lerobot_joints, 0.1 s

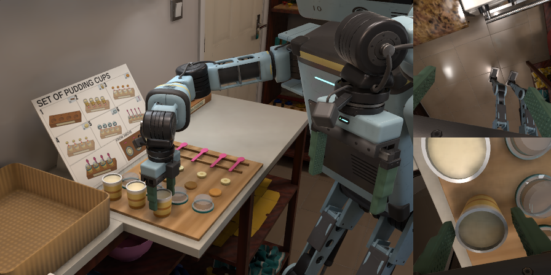R joints 98 27 -84 79 80 -89 111, 561 -158 920, -1 -1 -100, -86 -51 1, 70. L joints -15 140 40 80 129 -92 22, 507 362 1225, 0 0 -100, 0 -100 0, 110. Torso joints 461. Base. Camera 970 736 1560, -47 -77 -43, -86 51 2
{"right_j1.pos": 98.3, "right_j2.pos": 27.3, "right_j3.pos": -84.5, "right_j4.pos": 79.0, "right_j5.pos": 80.3, "right_j6.pos": -88.9, "right_j7.pos": 110.8, "right_grip.pos": 63, "left_j1.pos": -14.9, "left_j2.pos": 139.6, "left_j3.pos": 40.2, "left_j4.pos": 79.7, "left_j5.pos": 129.2, "left_j6.pos": -91.6, "left_j7.pos": 21.7, "left_grip.pos": 100, "t1.pos": 461.3, "forward.pos": 0.0, "left.pos": 0.0, "turn_left.pos": 0.0}

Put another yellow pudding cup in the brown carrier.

{"right_j1.pos": 98.2, "right_j2.pos": 27.3, "right_j3.pos": -84.5, "right_j4.pos": 79.0, "right_j5.pos": 80.3, "right_j6.pos": -88.9, "right_j7.pos": 110.7, "right_grip.pos": 45, "left_j1.pos": -14.9, "left_j2.pos": 139.6, "left_j3.pos": 40.2, "left_j4.pos": 79.7, "left_j5.pos": 129.2, "left_j6.pos": -91.6, "left_j7.pos": 21.7, "left_grip.pos": 100, "t1.pos": 461.3, "forward.pos": -0.1, "left.pos": 0.0, "turn_left.pos": 0.0}
